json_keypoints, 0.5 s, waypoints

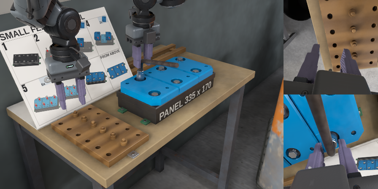R 212 37 130, 6 -1 -100, 25 97 0, 28. L 205 315 112, 0 0 -100, -34 -94 0, 40. Base. Camera -400 700 511, 60 -64 -48, -74 -68 -1
{"right": {"points": [205.2, 38.6, 249.3, 206.4, 13.8, 129.4, 218.3, 60.4, 129.6]}, "left": {"points": [204.6, 315.2, 231.9, 194.4, 287.2, 111.9, 215.0, 343.5, 112.0]}, "base": [0.0, 0.0, 0.000]}

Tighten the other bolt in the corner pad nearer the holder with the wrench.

{"right": {"points": [254.3, 22.1, 258.2, 251.6, 12.6, 138.2, 256.3, 32.1, 138.2]}, "left": {"points": [204.7, 315.2, 232.0, 194.5, 287.1, 111.9, 215.1, 343.4, 112.0]}, "base": [0.0, 0.1, 0.000]}
